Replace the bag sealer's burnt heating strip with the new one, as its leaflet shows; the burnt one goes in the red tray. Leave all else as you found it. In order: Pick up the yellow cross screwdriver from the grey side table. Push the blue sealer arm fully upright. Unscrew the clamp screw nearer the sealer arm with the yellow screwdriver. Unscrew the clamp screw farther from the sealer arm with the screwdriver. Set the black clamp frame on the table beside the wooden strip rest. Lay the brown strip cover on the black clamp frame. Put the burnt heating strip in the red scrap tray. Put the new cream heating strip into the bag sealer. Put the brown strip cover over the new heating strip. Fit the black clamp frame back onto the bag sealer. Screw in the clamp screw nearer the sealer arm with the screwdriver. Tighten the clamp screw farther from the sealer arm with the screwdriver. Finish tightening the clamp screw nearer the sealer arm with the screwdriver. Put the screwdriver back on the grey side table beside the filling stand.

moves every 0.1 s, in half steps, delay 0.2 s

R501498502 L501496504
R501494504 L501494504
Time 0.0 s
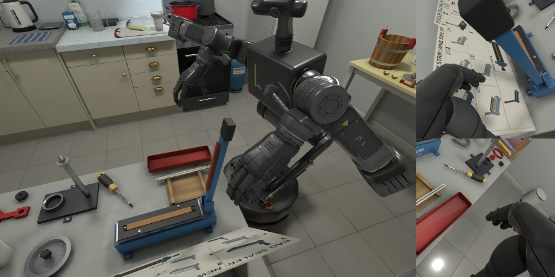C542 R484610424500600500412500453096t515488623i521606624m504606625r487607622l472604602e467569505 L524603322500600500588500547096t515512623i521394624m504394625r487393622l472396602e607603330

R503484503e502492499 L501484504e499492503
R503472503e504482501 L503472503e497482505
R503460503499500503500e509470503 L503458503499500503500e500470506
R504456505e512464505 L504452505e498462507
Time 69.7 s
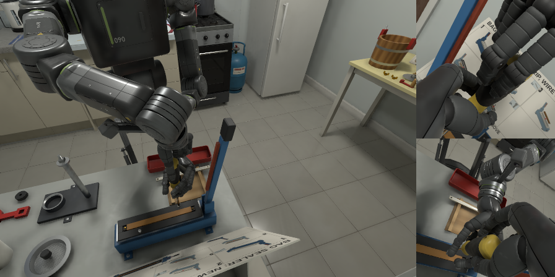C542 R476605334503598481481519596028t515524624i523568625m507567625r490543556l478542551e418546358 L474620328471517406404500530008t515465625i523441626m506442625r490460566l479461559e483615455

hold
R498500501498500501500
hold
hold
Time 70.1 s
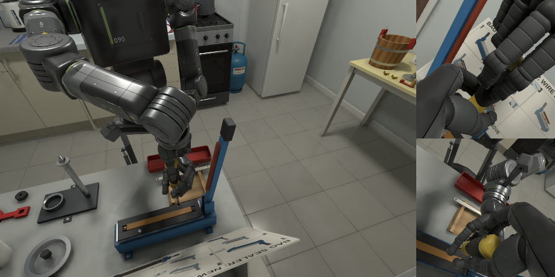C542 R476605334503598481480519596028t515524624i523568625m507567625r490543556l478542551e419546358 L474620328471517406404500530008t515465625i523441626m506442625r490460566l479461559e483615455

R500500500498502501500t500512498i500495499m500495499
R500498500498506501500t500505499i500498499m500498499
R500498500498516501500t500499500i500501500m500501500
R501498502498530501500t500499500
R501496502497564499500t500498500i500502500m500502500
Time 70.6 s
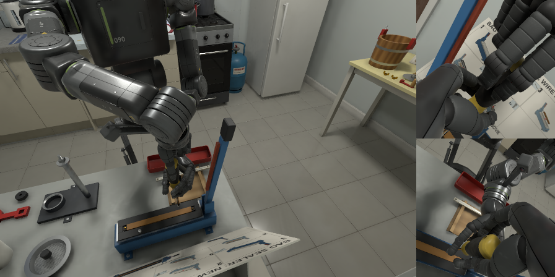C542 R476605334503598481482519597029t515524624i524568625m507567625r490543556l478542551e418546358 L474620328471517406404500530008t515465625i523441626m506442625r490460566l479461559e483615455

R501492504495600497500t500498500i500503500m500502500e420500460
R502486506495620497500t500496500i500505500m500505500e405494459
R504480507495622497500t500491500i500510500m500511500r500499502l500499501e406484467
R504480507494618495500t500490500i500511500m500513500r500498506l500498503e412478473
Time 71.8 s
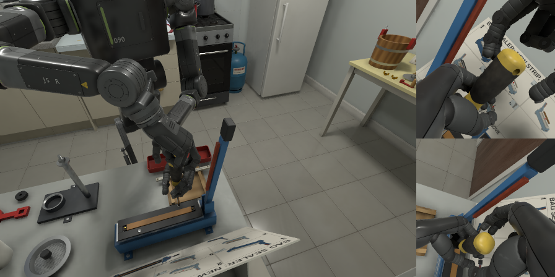C542 R477600335480598497595519475058t515510624i524583625m507583625r490539564l479538558e386536347 L474620327471517406404500530008t515465625i523441626m506442625r490460566l479461559e483615455

R500498500496608495500r500501501l500501501
R500498500496616493500l500500501e556496510
R499496503496622493500r500500501
R499496503496622493500e571504518
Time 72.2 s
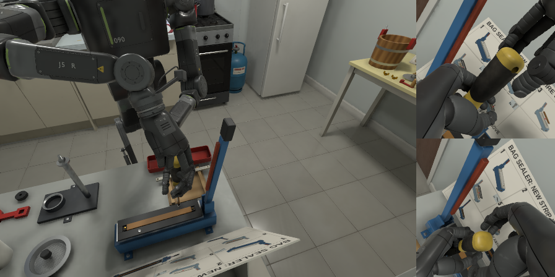C542 R477600335489599509546513412058t515510624i524583625m507583625r490540566l478539559e393534348 L474620327471517406404500530008t515465625i523441626m506442625r490460566l479461559e483614455

R497498503498622492500
R497498505496624493500e575512527
R495500506498624494500
R497498505498624494500
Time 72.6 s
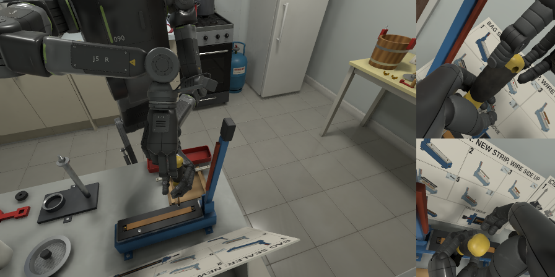C542 R477600335503599511476511404058t515510624i524583625m507583625r490540566l478539559e406536352 L474620327471517406404500530008t515465625i523441626m506442625r490460566l479461559e482614455

R498498507498624492500e562528531
R498500507496622493500e558518532
R497498505496596495500e546500525
R497498505499552498500
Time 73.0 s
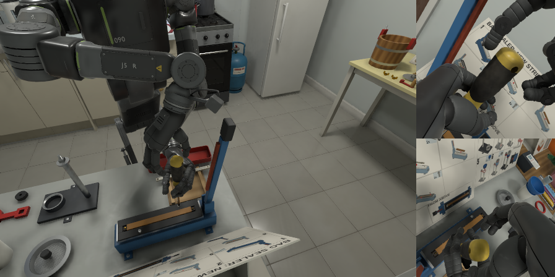C542 R477600335514599500408513464058t515510624i524583625m507583625r490540566l478539559e418541358 L474620328471517406404500530008t515465625i523441626m506442625r490460566l479461559e483614455

hold
hold
hold
hold
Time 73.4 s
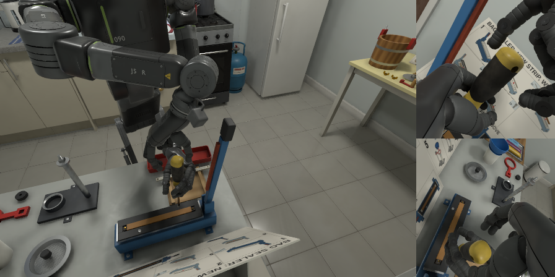C542 R477600336514599496402514486058t515510624i524583625m507583625r490540566l478539559e421540359 L474620328471517406404500530008t515465625i523441626m506442625r490460566l479461559e483614455

R508504499499504504500t500503500i500497500m500497500
R516510499499506509500t500505500i500495500m500495500
R513516502t500505500i500495500
R505516503t500504500i500495500m500495500
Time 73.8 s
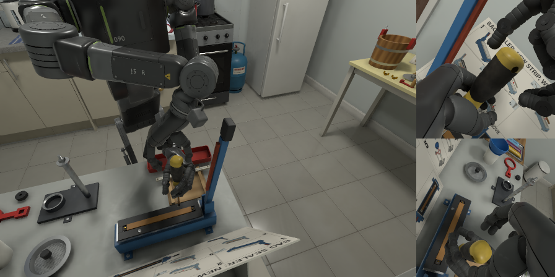C542 R478601335511599496401511488053t515512624i524580625m507581625r490540566l478539559e425541362 L474620327471517406404500530008t515465625i523441626m506442625r490460566l479461559e483614455

R498514501500498500500t500504500i500495500m500495500
R496512499t500504500i500495500m500495500
R496506501500498500500t500504500i500495500m500495500
R498502501500498500500t500504500i500495500m500495500
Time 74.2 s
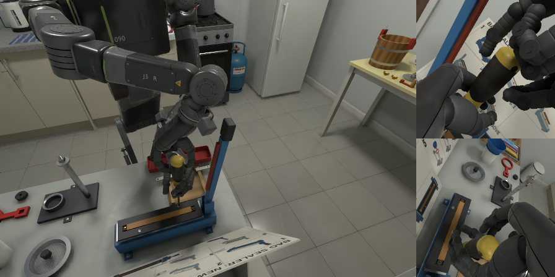C542 R479604335510599496401509488043t515517624i524575625m507575625r490540566l478539559e427543364 L474620328471517406404500530008t515465625i523441626m506442625r490460566l479461559e483614455

R499498503t500504500i500495500m500495500
R498498501500490500500t500504500i500495500m500495500
R493498498504450499500t500505500i500495500m500495500
R489498493508406499500t500505500i500495500m500495500e439474459
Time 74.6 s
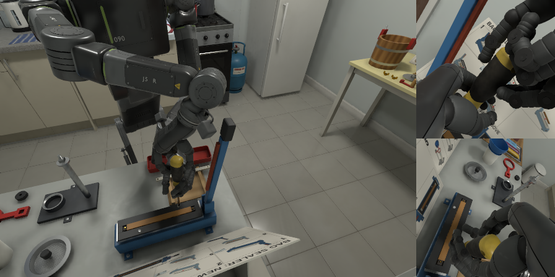C542 R479605335510599496401509486032t515522624i524569625m507569625r490540566l478539559e426544363 L474620328471517406404500530008t515465625i523441626m506442625r490460566l479461559e483614455

R485500492512380498500t500500499i500499500m500495500e419468450
R485500492510376497500t500503499i500498499m500499499e414470454
R490500495508376498500t500510498i499496499m500498499r500500498l501500499e414478460
R497500499504376501500t501516497i499494498m500497498r500500497l501501497e423482470
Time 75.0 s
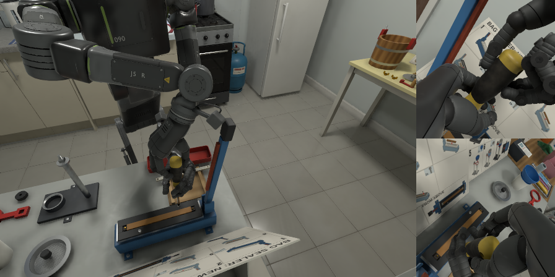C542 R477605334509599510437513423028t515522624i524566625m507564625r490540566l478539559e412538354 L474620328471517406404500530008t515465625i523441626m506442625r490460566l479461559e483614455

R503500501503374503500t501517496i499493498m499495498
R503500503501374504500t501515497i499492498m499494498r500500497l501500497e429488481
R503500503501376502500r500500497l500500498
R502500506503378501500l500500498
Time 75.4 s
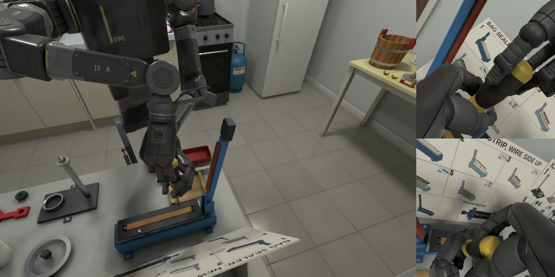C542 R476605333495599515518515403025t515525624i524566625m506565625r490540563l479540556e397535349 L474620327471517406404500530008t515465625i523441626m506442625r490460566l479461559e483614455

R501500504503386501500r500500497l500500498e451500492
R501500504501392502500
R501500502501398502500r500501497l500501498
R501500504501402504500
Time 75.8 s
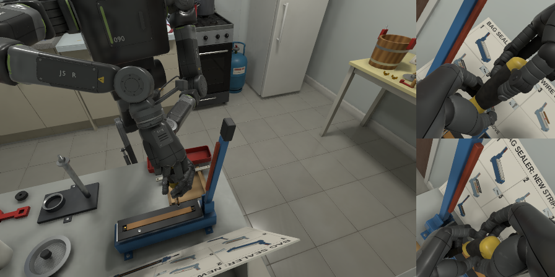C542 R476605334484599507582517445025t515525624i524565625m506565625r490540560l479539554e387535347 L474620327471517406404500530009t515465625i523441626m506442625r490460566l479461559e483614455

R501500504503404503500
R502500506503402503500r500501498l500501499
R502500506503400501500e527552506
R500500506501396502500
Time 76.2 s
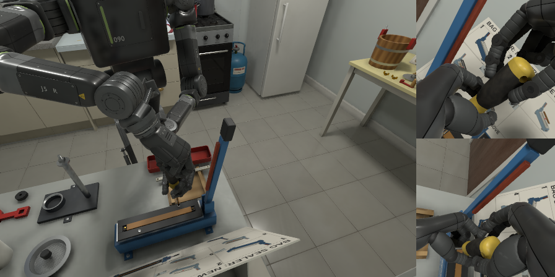C542 R476605333482598496598519508025t515525624i524565625m506565625r490541557l478541552e387541347 L474620327471518406404500530009t515465625i523441626m506442625r490460566l479461559e483614455

R499500504501390504500r499501499l500501499
R497500505502382506500
R498500507502376506500
R498500507501374504500e606496536
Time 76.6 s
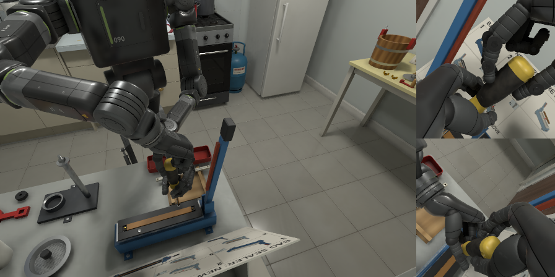C542 R476605333487598485573520566025t515525624i524565625m506565625r490542556l478542551e398548349 L474620327471518406404500530009t515465625i523441626m506442625r490460566l479461559e483614455

R497500505501374504500
R497500503501392504500
R497500503499436504500
R498500501499476503500
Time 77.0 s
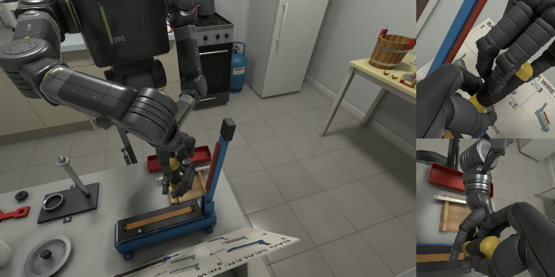C542 R476605334501598481498519598025t515525624i524565625m506565625r490542556l478542551e416547357 L474620328471517406404500529009t515465625i523441626m506442625r490460566l479461559e483614455

R496500501499496503500
hold
R499500503t501512497i499494498m500495498r500501500
R501500502499502503500t501505499i500497499m500498499
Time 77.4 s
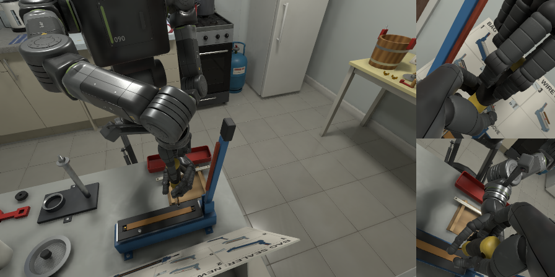C542 R476605334504598481479519596025t515525624i524565625m506565625r490542556l478542551e419547358 L474620328471517406404500530009t515465625i523441626m506442625r490460566l479461559e483614455

R501498502498506501500t500499500i500501500m500501500r500499500
R499498503498514501500t500499500r500499500e494496494
R499498503500526500500t500499500i500502500m500502500
R501496502497558499500t500498500i500503500m500503500
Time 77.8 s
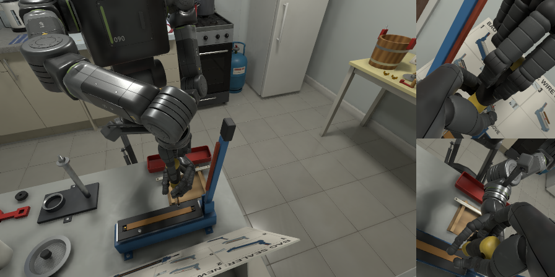C542 R476605334503598480483520597028t515523624i524566625m506566625r490542556l478542551e418547358 L474620328471517406404500530009t515465625i523441626m506442625r490460566l479461559e483614455

R501492504497592497500t500496500i500505500m500505500e427502462
R502486506495616497500t500491500i500511500m500511500r500498503l500499501e407496458
R502480508495622497500t500488500i500514500m500514500r500499506l500498503e407490464
R504480507494620495500t501491500r500499505l501498506e411482471
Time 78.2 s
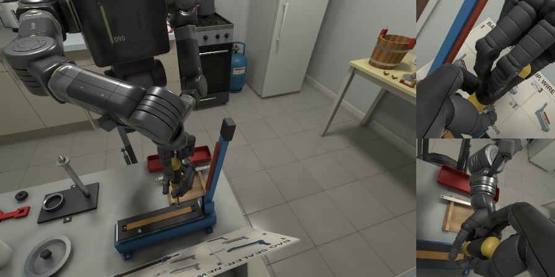C542 R476605334494598480526521594035t514520624i524570625m506570625r490542556l478542551e406546352 L474620327471517406404500530009t515465625i523441626m506442625r490460566l479461559e483614455

R506480506494616494500r500500503l501499504e426476479
R506482506496610493500r500500502l501498503e439468486 Le504500499
R506484506496602493500r500500502l501499503
R501492504496598495500r500500502
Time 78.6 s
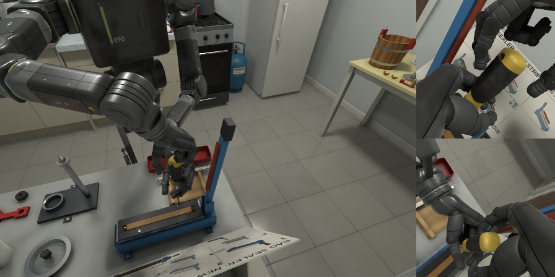C542 R477601335481597486587523544057t515510624i524583625m506583625r490540562l478540556e391541347 L474620328471518406404500530009t515465625i523441626m506442625r490460566l479461559e483613455

R503490503496598493500r500500502
R501494502496600493500r500500502l500500501
R501498502496602493500r500500502l500500501
R500498500498604492500
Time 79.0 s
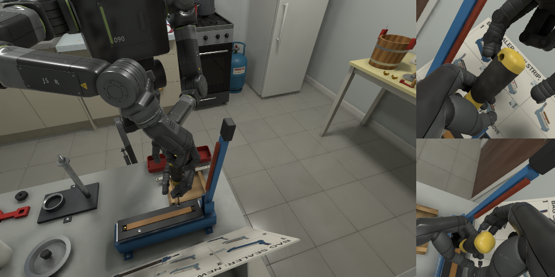C542 R477600335480598497596519479058t515510624i524583625m506583625r490540564l479539559e386535347 L474620327471517406404500530009t515465625i523441626m506442625r490460566l479461559e483614455

R500498500498608492500
R498498501496614493500
R499498503496620493500
R499498503496624493500e571502518
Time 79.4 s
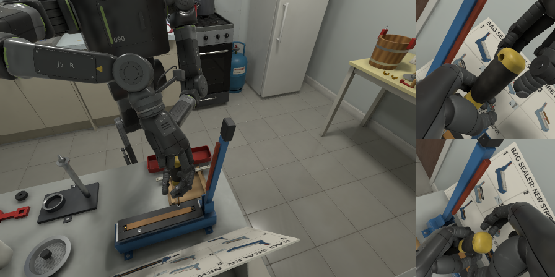C542 R477600335487599508558514420058t515510624i524583625m506583625r490540566l479539559e392534348 L474620327471517406404500530009t515465625i523441626m506442625r490460566l479461559e483614455

R499498503496624493500
R497496503496622493500
R497498505498624492500e569520526
R498498507498624494500
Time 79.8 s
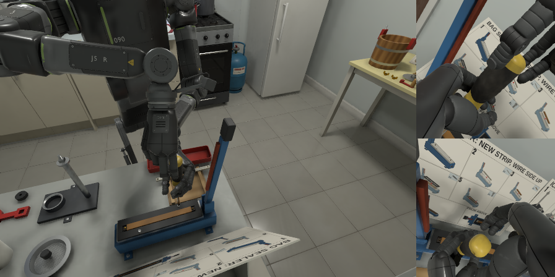C542 R477600335501599510480510403058t515510624i524583625m506583625r490540566l479539559e405536351 L474621328471518406404500530009t515465625i523441626m506442625r490460566l479461559e483615455

R498498507498622494500
R496500508498622492500e560520529
R497500505498604494500e544502528
R499496504497560497500
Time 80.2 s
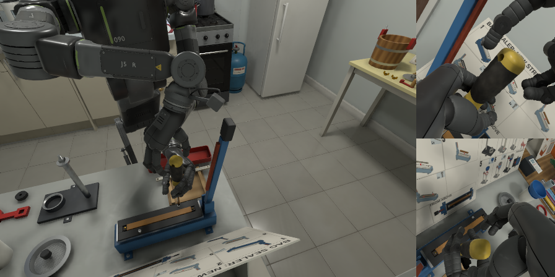C542 R477600335513599502414512451058t515510624i524583625m506583625r490540566l479539559e418541357 L474620327471517406404500530009t515465625i523441626m506442625r490460566l479461559e483614455

hold
R499498503500502500500
hold
hold
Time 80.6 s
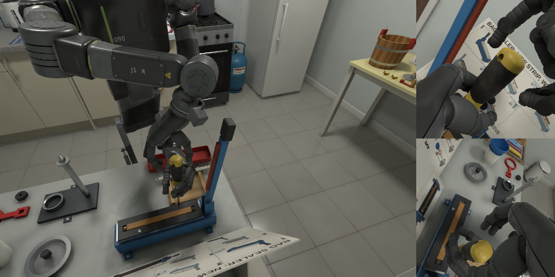C542 R477600335514599496402514486058t515510624i524583625m506583625r490540566l479539559e421540359 L474620328471517406404500530009t515465625i523441626m506442625r490460566l479461559e483614455

R499498503
hold
R501500502500502500500t500505500i500495500m500496500
R507506502499504504500
R511512503498506507500t500505500i500495500m500495500
R509516503t500504500i500495500m500496500
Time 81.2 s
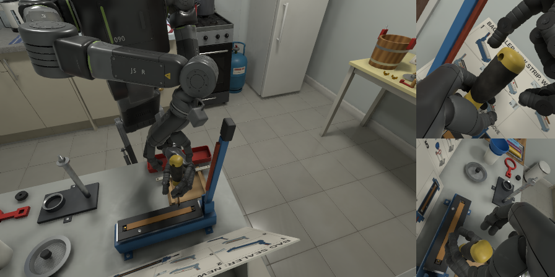C542 R477600335514599496402513487054t515512625i524581625m506581625r490540566l479539559e423540360 L474620328471517406404500530009t515465625i523441626m506442625r490460566l479461559e483614455

R503514501499500503500t500504500i500495500m500496500
R498514501500498500500t499504500i500495500m500496500
R496510501500498500500t499504500i500495500m500496500
R496506501500498500500t500504500i500495500m500496500
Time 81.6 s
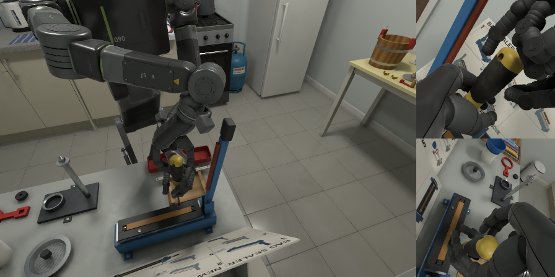C542 R479604335511599495401510488043t516517625i524574625m506576625r490540566l479539559e426543363 L474620328471517406404500530009t515465625i523441626m506442625r490460566l479461559e483614455

R498500501500498500500t500504500i500495500m500496500
R499498503500498500500t500505500i500495500m500496500
R498498501502480499500t500505500i500495500m501496500
R494498495506436498500t500501500i499500500m501496501
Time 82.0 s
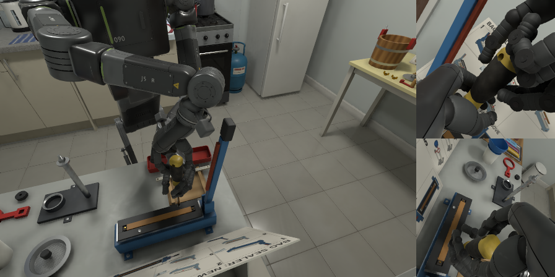C542 R478605335511599496401510487032t515522625i524568625m506570625r490540566l479539559e425543363 L474620328471517406404500530009t515465625i523441626m506442625r490460566l479461559e483614455

R489500491510396499500m500496501e434472458
R486500490510378499500t500503499i499498499m499500500
R489500491508376499500t500510498i500495499m500499499r500500499l500500499
R494500495506376500500t501515497i500493499m500497498r500500497l500500497e422478466
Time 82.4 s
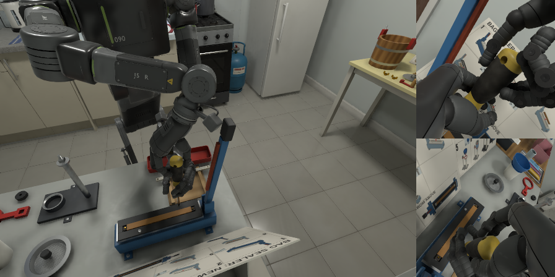C542 R477605334511599506420512442031t515522625i523568625m506566626r490540566l479539559e415539355 L474620328471517406404500530009t515465625i523441626m506442625r490460566l479461559e483614455

R499500498504374501500t501517496i499491498m500494497l501500497
R501500502503376501500t501515497r500500497l501501497
R501500504501376504500r500500497l501501497e431492482
R504500505501374504500m500494498
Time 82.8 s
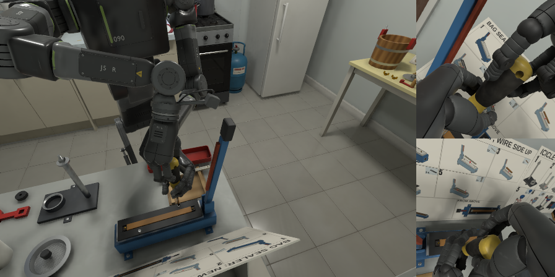C542 R476605333500599515492515402027t515525624i524567625m506567625r490540563l479539557e399536349 L474620328471517406404500530009t515465625i523441626m506442625r490460566l479461559e483614455

R503500503501378502500r500500497l500500498
R501500504503388501500r500501497l500500498e454498494
R501500504503396501500
R501500504501402502500
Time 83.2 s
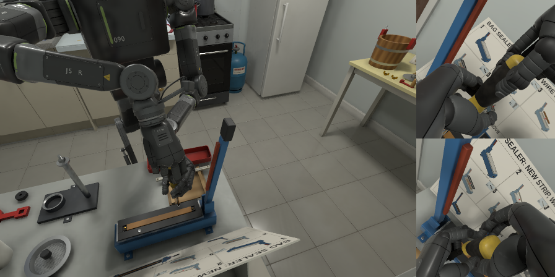C542 R476605334485599509575517436027t515525624i524567625m506567625r490540559l479540553e388535347 L474620327471517406404500530009t515465625i523441626m506442625r490460566l479461559e483614455

R501500504501404502500r500501498l500501499
R501500504501404504500
R501500504503402503500
R501500504503400503500r499501499l500501499e536554508
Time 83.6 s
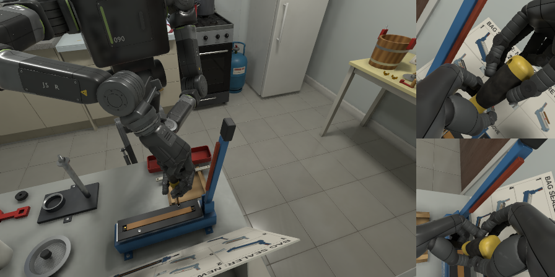C542 R476605334482598499598518489027t515525624i524567625m506567625r490541557l479540552e386539346 L474620327471517406404500530009t515465625i523441626m506442625r490460566l479461559e483614455

R499500504501394502500
R498500507501388504500
R498500507501380504500
R497500505502376506500
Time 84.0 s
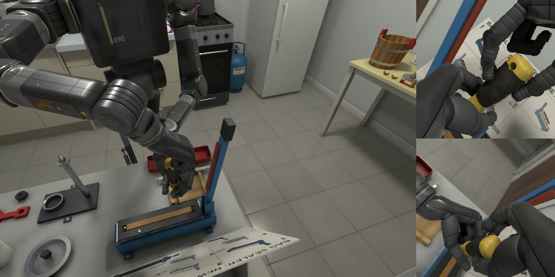C542 R476605333485598487581519555027t515525624i524567625m506567625r490542556l478542551e395548348 L474620327471518406404500530009t515465625i523441626m506442625r490460566l479461559e483614455

R497500505502374506500e607490542
R497500505500374506500
R497500503499404504500
R497500503501450504500
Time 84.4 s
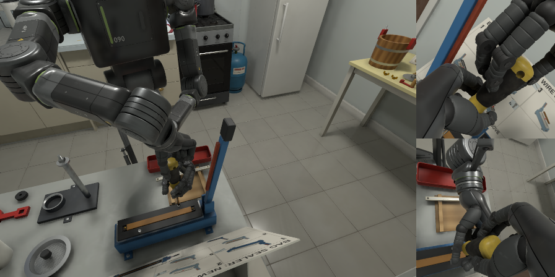C542 R476605333500598480501520598027t515525624i524567625m506567625r490542556l478542551e414547356 L474620327471517406404500530009t515465625i523441626m506442625r490460566l479461559e483614455

hold
hold
hold
R499498503498504501500t500510498i499494499m500496499
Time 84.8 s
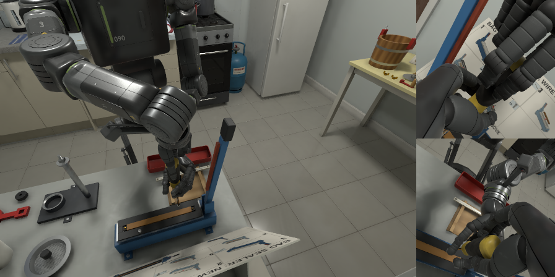C542 R476605334503598481479519596027t515525624i524567625m506567625r490542556l478542551e419547359 L474620328471517406404500530009t515465625i523441626m506442625r490460566l479461559e483614455

R501498502498506501500t500503500i500498500m500499500
R501498502498516501500t500499500i500501500m500501500
R501498502498530501500t500499500i500501500m500501500e484496490
R501496504497564499500t500499500i500502500m500502500
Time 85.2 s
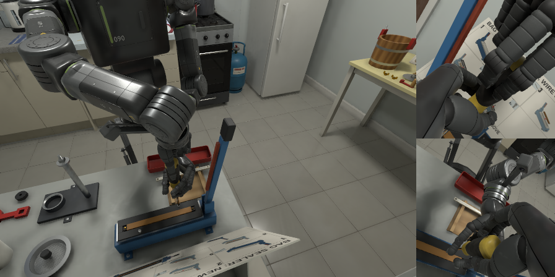C542 R476605334502598480484520597029t515523625i524567626m506568625r490542556l478542551e418547358 L474620328471517406404500530009t515465625i523441626m506442625r490460566l479461559e483614455

R501492504497598497500t500498500i500503500m500503500
R502486506497618497500t501494500i500508500m500507500r500499502l500499501e403494459
R502480506495622497500t500490499i500513499m500512500r500500504l501498503
R504478507494616495500t500489500i500512500m500512501r500499503l501498505
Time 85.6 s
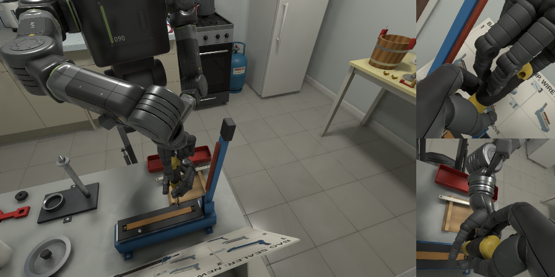C542 R477605334493598480530521593034t515522625i524570626m506570625r490542556l478542551e405546351 L474620328471517406404500530009t515465625i523441626m506442625r490460566l479461559e483614455

R507478508494612494500t500493500m500508500r500499506
R506484506494608494500e439470488
R506486505496604493500r500499505l500500502e458462492
R503490503496600493500r500500502
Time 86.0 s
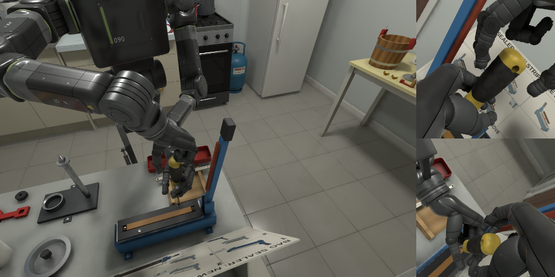C542 R477601335481597488591523533058t515510625i524583626m506583625r490540563l479539556e390541347 L474620327471517406404500530009t515465625i523441626m506442625r490460566l479461559e483614455

R501494504498600492500r500500502l500500502
R501496502498602492500
R500496500498604492500l501500502
R500498500496604495500
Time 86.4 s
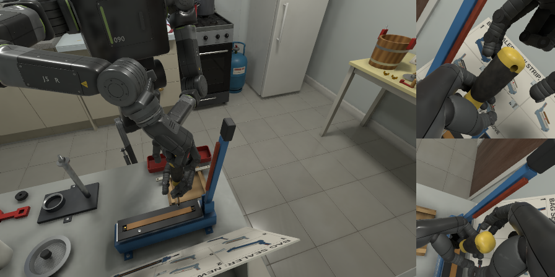C542 R477600335480598498595519475058t515510625i524583626m506583625r490540565l478539558e386535347 L474620327471517406404500530009t515465625i523441626m506442625r490460566l479461559e483614455

R501498502496610495500
R499498503496616493500
R499498503496622493500
R498498501496622493500e571506518
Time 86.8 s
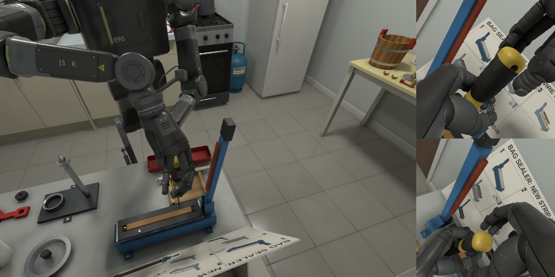C542 R477600335487599508554514417058t515510625i524583626m506583625r490540566l479539559e393534348 L474620327471517406404500530009t515465625i523441626m506442625r490460566l479461559e483614455

R499498503496620493500
R497498505496620493500
R496500508499588496500e550512520
R497498505500544500500
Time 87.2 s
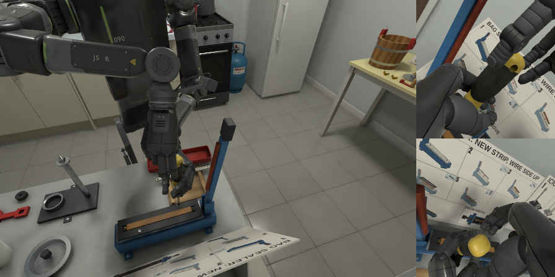C542 R477600335504599509466510406058t515510625i524583626m506583625r490540566l479539559e406536352 L474620327471517406404500530009t515465625i523441626m506442625r490460566l479461559e483614455

hold
R499496503500502500500
hold
hold
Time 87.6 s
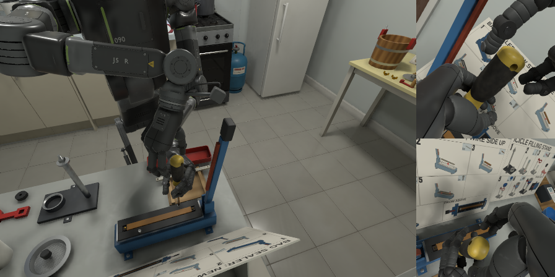C542 R477600335506599508449510415058t515510625i524583626m506583625r490540566l479539559e410536353 L474620328471517406404500530009t515465625i523441626m506442625r490460566l479461559e483615455

hold
hold
R501500504
hold
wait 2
